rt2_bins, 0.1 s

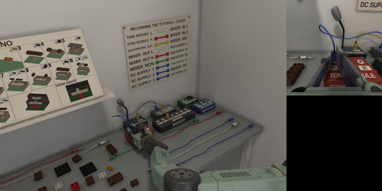R 953 33 74, 97 -21 -10, -21 -98 1, 12. Base. Camera 226 595 706, 66 -61 -43, -70 -71 -8

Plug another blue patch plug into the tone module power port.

0 128 128 126 129 131 128 241 128 128 128
